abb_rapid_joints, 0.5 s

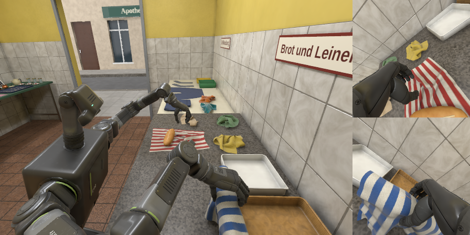R joints 125 40 -99 107 -121 77 -103, 600 -150 142, 26 -3 -96, 96 -10 27, 60, tips 16 -4 124, 21 72 125, 4 72 125, -13 70 122, -28 68 109. L joints 95 79 -54 107 81 -87 25, 481 419 143, 0 0 -100, -100 -1 0, 35, tips 15 -22 124, 21 -72 125, 4 -72 125, -12 -72 122, -27 -75 109. Torso joints 170. Base. Camera 426 -549 604, 2 91 -41, 100 -3 -3
T_ROB_R: MoveAbsJ [125.1,39.9,-98.6,106.9,-120.7,76.7,-102.8], vmax, fine, tool0;
T_ROB_R: g_MoveTo 60.4;
T_ROB_R: Set_thumb [16.0,-3.6,124.0];
T_ROB_R: Set_index [20.8,71.6,125.5];
T_ROB_R: Set_middle [3.7,72.0,125.2];
T_ROB_R: Set_ring [-12.9,70.4,121.8];
T_ROB_R: Set_little [-27.7,67.9,109.3];
T_ROB_L: MoveAbsJ [95.4,79.5,-53.6,106.9,81.4,-87.3,25.3], vmax, fine, tool0;
T_ROB_L: g_MoveTo 35.3;
T_ROB_L: Set_thumb [15.3,-21.6,124.4];
T_ROB_L: Set_index [21.1,-71.5,124.9];
T_ROB_L: Set_middle [3.7,-72.2,124.9];
T_ROB_L: Set_ring [-12.5,-72.0,121.9];
T_ROB_L: Set_little [-27.4,-74.8,109.0];
Set_torso [170.1];
Set_base [0.0,0.0,0.0];

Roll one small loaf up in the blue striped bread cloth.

T_ROB_R: MoveAbsJ [125.1,39.9,-98.5,106.9,-120.6,76.7,-102.8], vmax, fine, tool0;
T_ROB_R: g_MoveTo 45.6;
T_ROB_R: Set_thumb [15.8,8.2,125.8];
T_ROB_R: Set_index [20.5,64.2,124.9];
T_ROB_R: Set_middle [3.8,70.8,124.9];
T_ROB_R: Set_ring [-12.7,68.2,121.2];
T_ROB_L: MoveAbsJ [95.4,79.5,-53.6,106.9,81.4,-87.3,25.4], vmax, fine, tool0;
T_ROB_L: g_MoveTo 35.5;
T_ROB_L: Set_thumb [15.3,-21.0,124.4];
T_ROB_L: Set_index [21.1,-71.6,124.9];
T_ROB_L: Set_middle [3.7,-72.3,124.9];
T_ROB_L: Set_ring [-12.5,-72.1,121.9];
T_ROB_L: Set_little [-27.3,-74.9,108.9];
Set_base [5.7,0.0,0.0];
